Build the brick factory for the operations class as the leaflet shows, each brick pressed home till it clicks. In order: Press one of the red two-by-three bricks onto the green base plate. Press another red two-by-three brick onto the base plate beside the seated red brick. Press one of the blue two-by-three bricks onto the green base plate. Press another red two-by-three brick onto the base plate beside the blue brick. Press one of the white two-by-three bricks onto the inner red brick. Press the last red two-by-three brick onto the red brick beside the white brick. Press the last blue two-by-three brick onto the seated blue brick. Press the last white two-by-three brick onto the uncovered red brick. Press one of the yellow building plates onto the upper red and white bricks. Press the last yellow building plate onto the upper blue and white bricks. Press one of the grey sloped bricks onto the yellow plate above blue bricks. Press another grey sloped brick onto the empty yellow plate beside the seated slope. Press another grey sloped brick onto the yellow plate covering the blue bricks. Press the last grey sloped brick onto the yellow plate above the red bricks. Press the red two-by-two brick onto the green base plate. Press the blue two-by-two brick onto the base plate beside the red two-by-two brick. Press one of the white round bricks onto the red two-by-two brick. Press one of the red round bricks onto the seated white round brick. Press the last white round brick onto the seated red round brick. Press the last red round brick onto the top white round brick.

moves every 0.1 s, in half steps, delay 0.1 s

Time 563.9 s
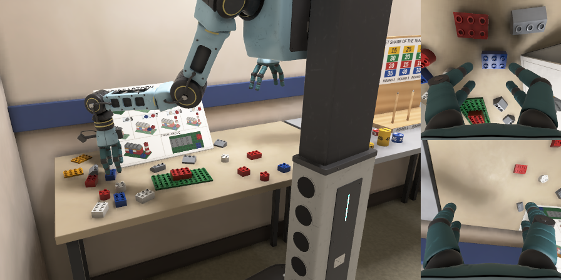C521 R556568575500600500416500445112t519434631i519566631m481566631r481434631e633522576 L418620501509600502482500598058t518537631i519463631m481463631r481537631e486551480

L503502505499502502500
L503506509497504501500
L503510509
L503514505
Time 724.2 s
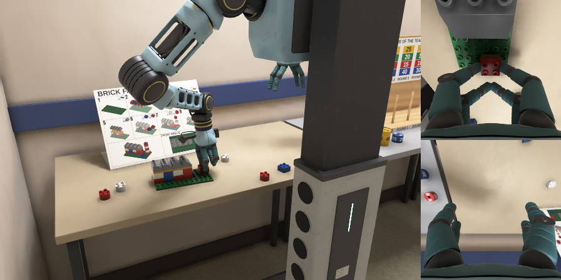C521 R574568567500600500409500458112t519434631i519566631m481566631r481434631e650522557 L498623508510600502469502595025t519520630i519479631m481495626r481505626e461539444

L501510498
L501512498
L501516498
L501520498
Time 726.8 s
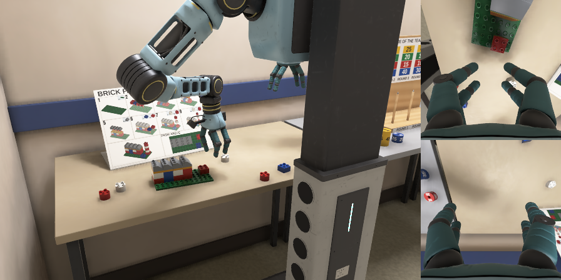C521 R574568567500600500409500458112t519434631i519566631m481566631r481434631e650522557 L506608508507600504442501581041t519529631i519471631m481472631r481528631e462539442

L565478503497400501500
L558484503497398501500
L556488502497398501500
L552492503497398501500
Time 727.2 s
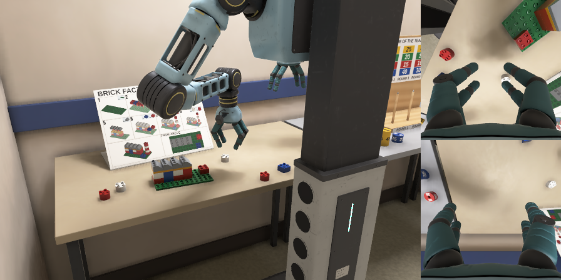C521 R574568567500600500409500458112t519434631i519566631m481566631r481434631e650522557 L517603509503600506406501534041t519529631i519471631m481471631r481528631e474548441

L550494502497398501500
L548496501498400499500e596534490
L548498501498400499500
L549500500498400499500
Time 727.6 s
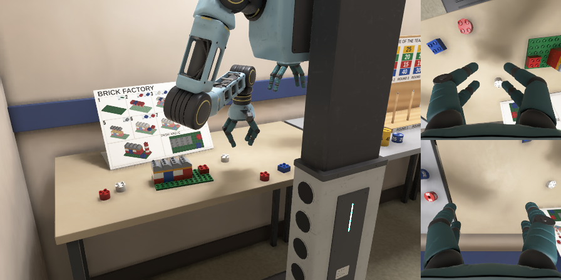C521 R574568567500600500409500458112t519434631i519566631m481566631r481434631e650522557 L526602510499600505404501472041t519529631i519471631m481471631r481528631e489555441

L549500500498398499500
L549502500499398497500
L549506500499398497500
L551510498499400497500
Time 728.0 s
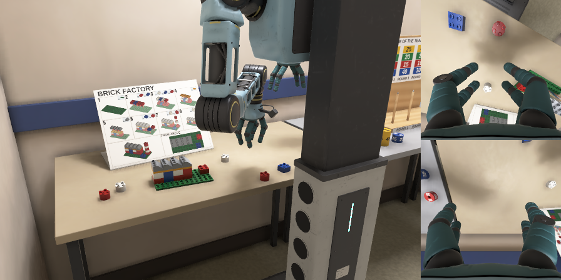C521 R575568567500600500409500458112t519434631i519566631m481566631r481434631e650523557 L535602510497600502439500421041t519529631i519471631m481471631r481528631e507558439

L556514498499400497500
L560520497501402498500
L565526496501404498500
L567536495501414498500e565480496
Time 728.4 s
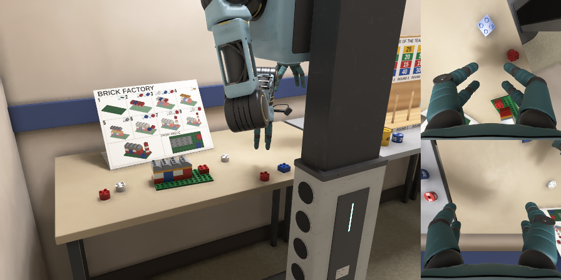C521 R575568567500600500409500458112t519434631i519566631m481566631r481434631e650523557 L545605510498600500497500400041t519529631i519471631m481471631r481528631e524556437

L567544495503424499500e532490505
L557550494503442499500e504500512
L542552495503458499500e491506514
L525546496501474496500e485508512
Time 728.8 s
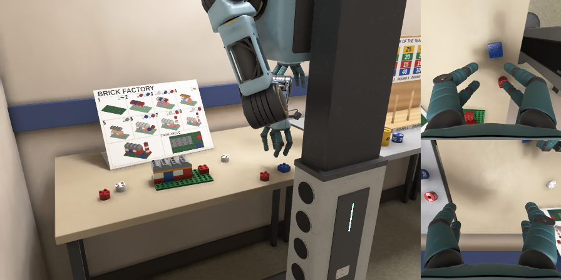C521 R575568567500600500409500458112t519434631i519566631m481566631r481434631e650522557 L557612510499600499544500410041t519529631i519471631m481471631r481528631e533554438

L509538497501484496500e484508509
L503522497e488506504
hold
hold
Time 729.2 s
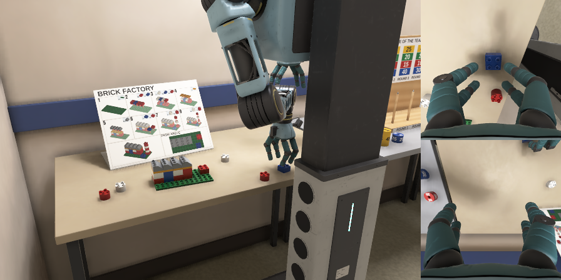C521 R575568567500600500409500458112t519434631i519566631m481566631r481434631e650523557 L560620509500600499555500417041t519529631i519471631m481471631r481528631e530555440

hold
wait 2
L497500497
hold
hold
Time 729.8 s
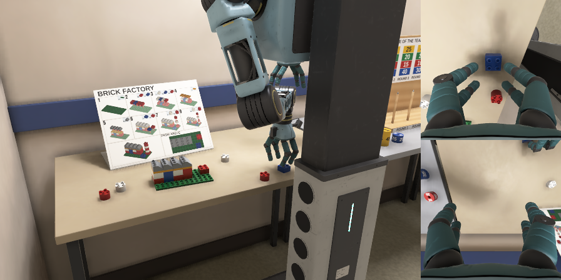C521 R575568567500600500409500458112t519434631i519566631m481566631r481434631e650523557 L560620509500600500555500417041t519529631i519471631m481471631r481528631e530556440

hold
L499504491501502503500
L498508487
L498512487
L499516491
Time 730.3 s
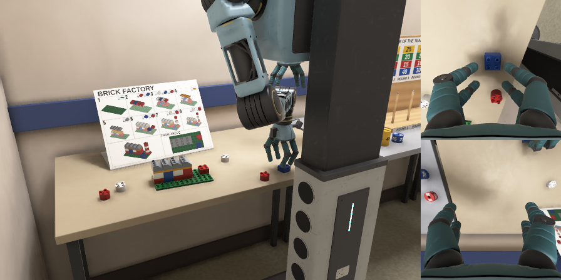C521 R575568567500600500409500458112t519434631i519566631m481566631r481434631e650523557 L560620509499600500554500416041t519529631i519471631m481471631r481528631e530555439

L499524496
L499528497
L499524497
L499516497
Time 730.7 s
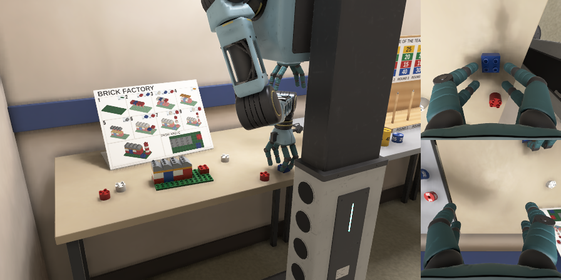C521 R575568567500600500409500458112t519434631i519566631m481566631r481434631e650523557 L560624508499600500554500416041t519529631i519471631m481471631r481528631e529556439

hold
hold
hold
Lt500495500i500505500m500505500r500496500
hold
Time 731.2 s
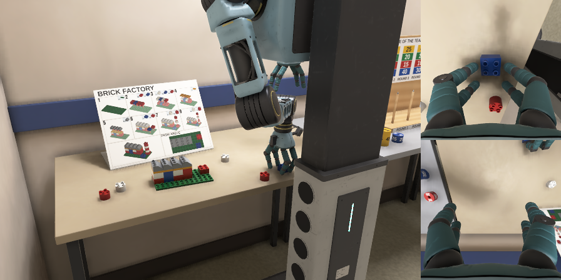C521 R575568567500600500409500458112t519434631i519566631m481566631r481434631e650523557 L560627508499600500554501416041t519529631i519471631m481471631r481528631e529556440

Lt500495500i500505500r500496500
Lt500495500i500505500m500505500r500496500
Lr500496500
Lt500498500m500502500r500499500
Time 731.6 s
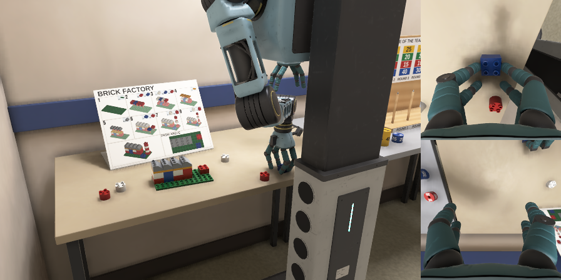C521 R575568567500600500409500458112t519434631i519566631m481566631r481434631e650523557 L560627508499600500554501416030t519523631i519477631m481476631r481524631e529556440

Lt500496499i500507498m500505499r500495499
hold
L499498497t500494498i500508498m500506498r500494499
L499494497m500504499
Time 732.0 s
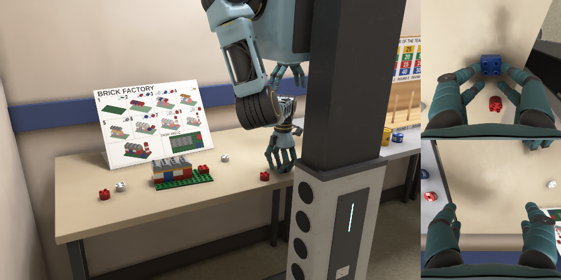C521 R575568567500600500409500458112t519434631i519566631m481566631r481434631e650523557 L560627508499600500554501416028t519522631i519478631m481482630r481519630e529556440

L499486497i500508498
L499478497
L499470497
L501464498
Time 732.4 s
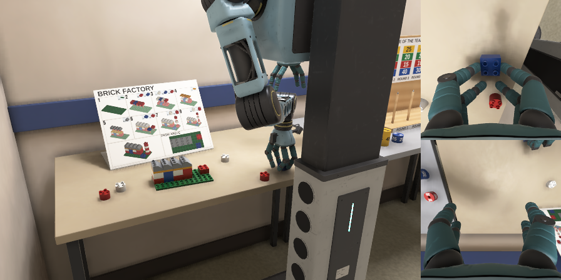C521 R575568567500600500409500458112t519434631i519566631m481566631r481434631e650523557 L560624508499600500554500416027t519521631i519478631m481485629r481516630e529556439

L501468498
hold
hold
L499498497
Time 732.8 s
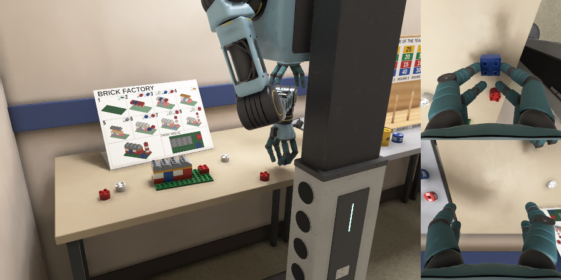C521 R575568567500600500409500458112t519434631i519566631m481566631r481434631e650523557 L560619508499600500554501416027t519521631i519478631m481485629r481516630e530555438

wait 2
L489492494
L475486492500496500500
L456476487500492500500
L441470482500484500500
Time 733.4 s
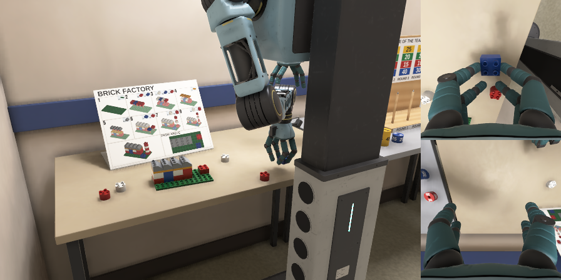C521 R575568567500600500409500458112t519434631i519566631m481566631r481434631e650523557 L558618507499600500555501416027t519521631i519478631m481485629r481516630e529555437

L422464476500474500500
L406460471500460500500
L394462464501442503500
L386468462501424503500
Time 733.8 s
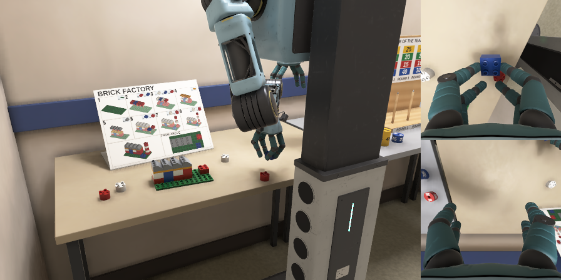C521 R575568567500600500409500458112t519434631i519566631m481566631r481434631e650523557 L545612504500600500566500425027t519521631i519478631m481485629r481516630e526554430

L385478459499410504500e513472454
L384486461499404504500
L382494462499404504500
L381502464499408502500
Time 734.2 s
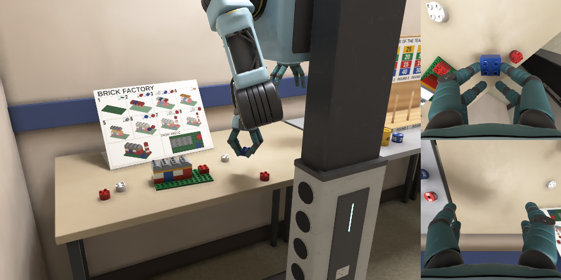C521 R575568567500600500409500458112t519434631i519566631m481566631r481434631e650523557 L525607497499600500594500467027t519521631i519478631m481485629r481516630e527549421

L385512465499422502500
L394520471499438504500
L412532474499458504500
L430540481499470502500
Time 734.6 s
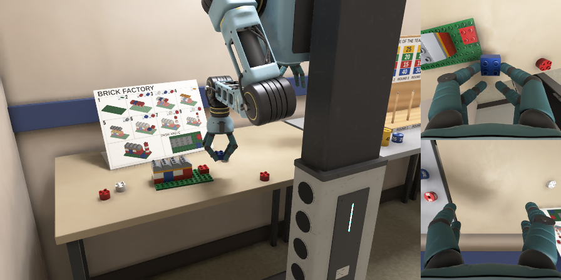C521 R575568567500600500409500458112t519434631i519566631m481566631r481434631e650523557 L503609491499600499598501519027t519521631i519478631m481485629r481516630e532547421

L452550486499482502500
L472554490499488502500
L487548496
L495538496
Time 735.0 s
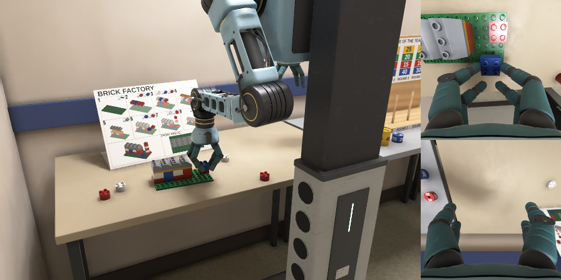C521 R574568567500600500409500458112t519434631i519566631m481566631r481434631e650523557 L495617489499600498595501530027t519521631i519478631m481485629r481516630e531549423

L499522497
hold
hold
hold
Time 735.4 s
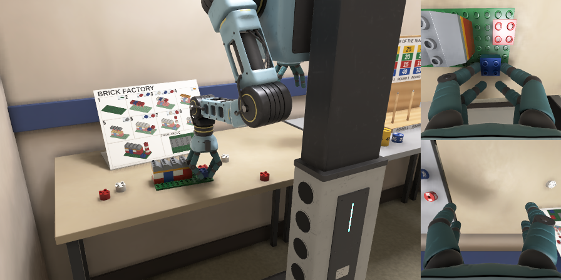C521 R575568567500600500409500458112t519434631i519566631m481566631r481434631e650523557 L494622489498600498595502531027t519521631i519478631m481485629r481516630e530549424

L503502499500498500500t500493499i500512497m500503499r500497499
L506504500t500486495i500523491m500513494r500486494
L504506501t500478491i500534484m500524488r500476488
L502506501t500477489i500536481m500523487r500477487
L501506498t500476489i500537480m500517490r500483490
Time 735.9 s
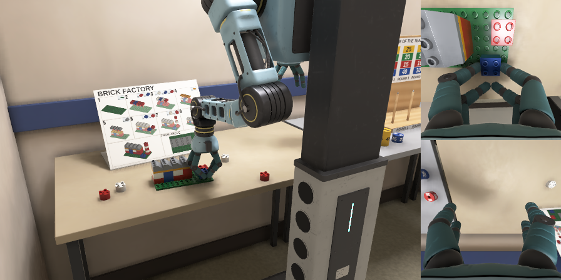C521 R575568567500600500409500458112t519434631i519566631m481566631r481434631e650523557 L495623489498600498595502532025t519520631i519478631m481494625r481506626e531550425

L501506498t500476490
L501506498
L501506498
L501508498e492500497
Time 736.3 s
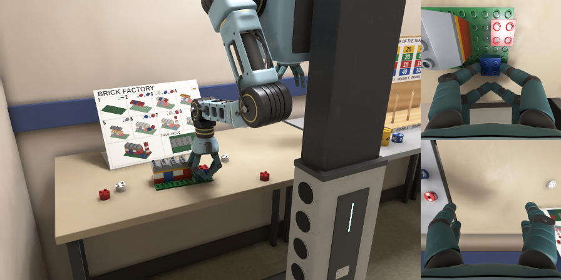C521 R574568567500600500409500458112t519434631i519566631m481566631r481434631e650523557 L495624489498600498595502532025t519519630i519478631m481495625r481506626e531550425

L499510497
L499514497
L501516498
L501520498
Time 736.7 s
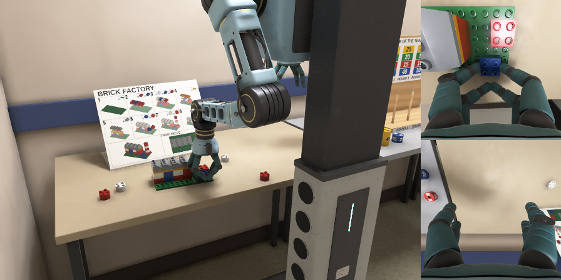C521 R575568567500600500409500458112t519434631i519566631m481566631r481434631e650522557 L495625489498600499595502532025t519519630i519478631m481495625r481506626e530550425

L499520497
hold
hold
Li500537481
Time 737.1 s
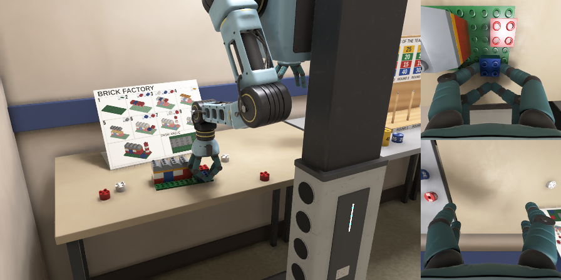C521 R575568567499600500409500458112t519434631i519566631m481566631r481434631e650522557 L495626489498600500595502532025t518519630i519478631m481495625r481506626e530550425

hold
hold
L499510497t500488496i500520493m500509496r500491496
L499500497t500499500i500499500m500501500r500501500
L499498497t500502500i500498500m500498500r500502500
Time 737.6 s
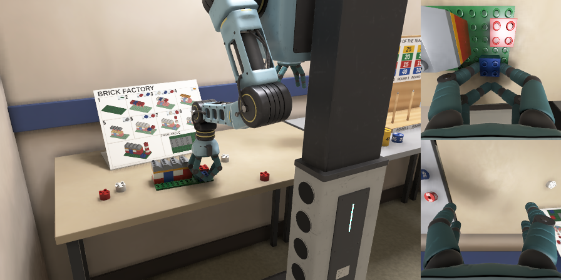C521 R575568567500600500409500458112t519434631i519566631m481566631r481434631e650522557 L495626489498600500595502532026t518519630i519477631m481495626r481506626e530550424

L499496497t500504500i500496500m500496500r500504500
L499494497t500508500i500493500m500486502r500512502
L499490497t500509501m500483504r500515504
L499482497t500505501i500498500m500484504r500515504
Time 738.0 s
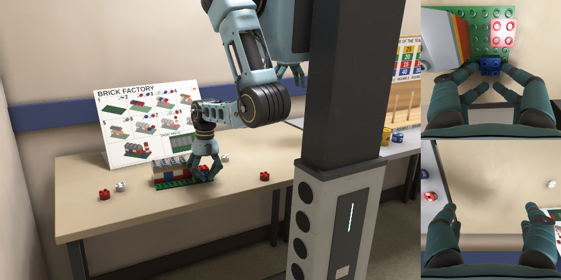C521 R575568567500600500409500458112t519434631i519566631m481566631r481434631e650522557 L495624489498600498595502532040t518527630i519471631m481484628r481517628e530550425

L501470498m500489503r500511503
L505458504500502500500m500493501r500507501
L511450510500506500500m500496501r500504501
L520444528499514497500r500503500
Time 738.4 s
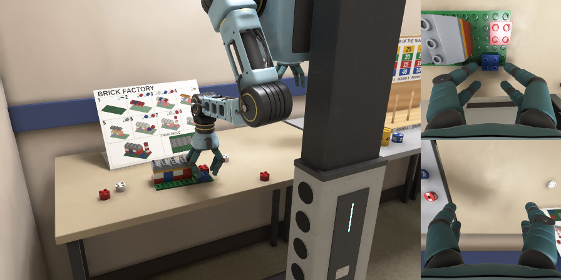C521 R574568567500600500409500458112t519434631i519566631m481566631r481434631e650522557 L495619490498600498595502531042t518529631i519471631m481473630r481527631e531549424

L530444550499522497500
L536450575494540498500m500499500r500501500
L540460596494558498500
L540478606492572497500
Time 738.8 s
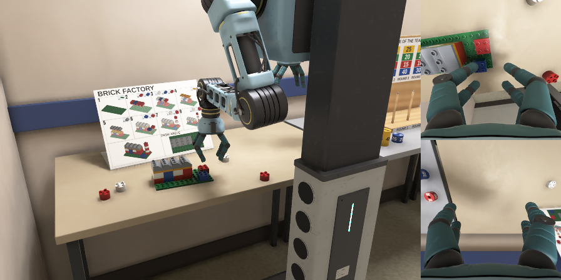C521 R575568567500600500409500458112t519434631i519566631m481566631r481434631e650522557 L501609500499600497599502514042t518529631i519471631m481472631r481529631e529552428

L539498608492576497500
L534520600492568499500
L530536586494552498500
L522546566498534499500
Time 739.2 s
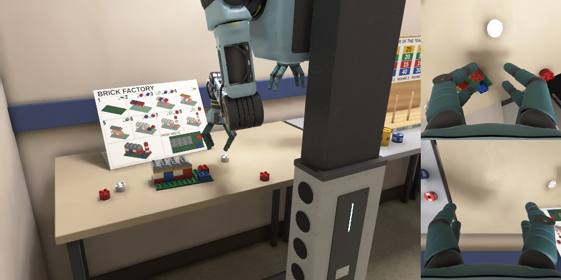C521 R574568567500600500409500458112t519434631i519566631m481566631r481434631e650522557 L507610518497600492596501471042t518529631i519471631m481471631r481529631e520559445

L518548548501520498500
L510544527501512498500
L506536513e489502513
L503522503
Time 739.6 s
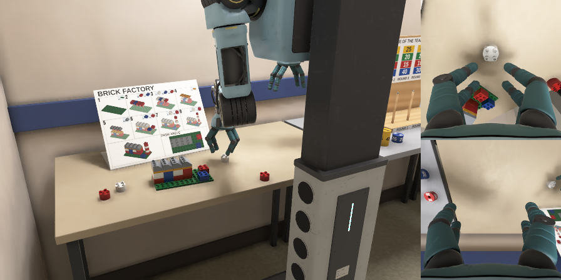C521 R575568567500600500409500458112t519434631i519566631m481566631r481434631e650522557 L510618527496599491591500458042t518529631i519471631m481471631r481529631e518560455

L500510500
hold
hold
hold
L501504503502502501500
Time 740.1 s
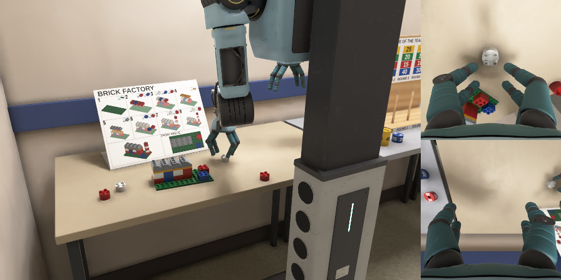C521 R575568567500600500409500458112t519434631i519566631m481566631r481434631e650522557 L511620527496600491591500458042t518529631i519471631m481471631r481529631e517560456

L504506508
L504512508502502501500
L501516504
L500522500
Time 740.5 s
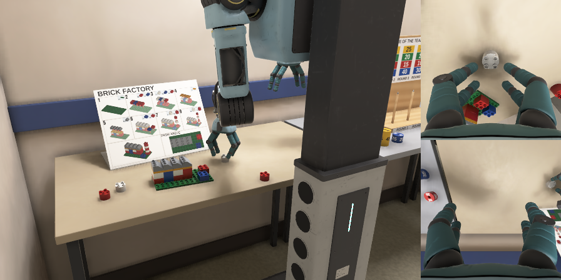C521 R575568567500600500409500458112t519434631i519566631m481566631r481434631e650522557 L511621529496600492590500457042t518529631i519471631m481471631r481529631e517560457

L499526497
L499524497
L499518497
hold
